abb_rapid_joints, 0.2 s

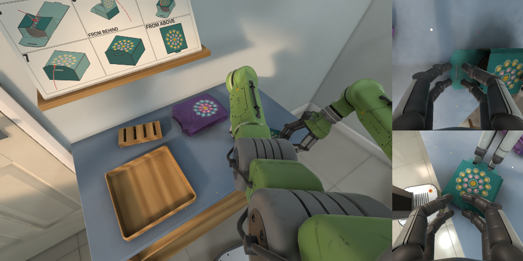R joints 18 -31 59 62 75 -117 32, 420 -155 847, 10 58 -81, 99 -15 1, 15, tips 18 -15 146, 18 16 146, -18 16 146, -18 -16 146. L joints -23 24 18 47 49 -113 110, 519 -42 821, -14 -17 -98, -62 -75 22, 17, tips 19 14 146, 18 -19 148, -18 -19 148, -18 14 147. Torso joints 775. Base. Camera 159 273 1399, 60 -19 -77, -32 -95 -2
T_ROB_R: MoveAbsJ [18.2,-30.6,58.9,61.8,75.2,-117.2,31.5], vmax, fine, tool0;
T_ROB_R: g_MoveTo 15.0;
T_ROB_R: Set_thumb [18.4,-15.5,146.3];
T_ROB_R: Set_index [18.4,15.6,146.4];
T_ROB_R: Set_middle [-18.4,15.6,146.3];
T_ROB_R: Set_ring [-18.4,-15.5,146.4];
T_ROB_L: MoveAbsJ [-22.6,23.9,18.4,46.9,49.4,-113.5,110.4], vmax, fine, tool0;
T_ROB_L: g_MoveTo 17.0;
T_ROB_L: Set_thumb [18.5,14.1,146.4];
T_ROB_L: Set_index [18.4,-18.8,147.9];
T_ROB_L: Set_middle [-18.4,-18.5,147.8];
T_ROB_L: Set_ring [-18.4,14.0,146.6];
Set_torso [775.2];
Set_base [0.0,0.0,0.0];

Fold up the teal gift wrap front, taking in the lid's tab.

T_ROB_R: MoveAbsJ [18.0,-30.3,58.7,61.5,75.3,-117.2,31.5], vmax, fine, tool0;
T_ROB_R: g_MoveTo 16.6;
T_ROB_R: Set_index [18.4,17.0,147.7];
T_ROB_R: Set_middle [-18.4,18.7,147.3];
T_ROB_R: Set_ring [-18.4,-15.6,146.3];
T_ROB_L: MoveAbsJ [-22.5,23.6,19.1,46.9,50.7,-114.4,111.0], vmax, fine, tool0;
T_ROB_L: g_MoveTo 2.0;
T_ROB_L: Set_thumb [18.2,13.7,146.4];
T_ROB_L: Set_index [18.4,-11.0,145.8];
T_ROB_L: Set_middle [-18.4,-11.2,145.6];
T_ROB_L: Set_ring [-18.4,14.1,147.0];
Set_base [0.0,-0.2,0.0];
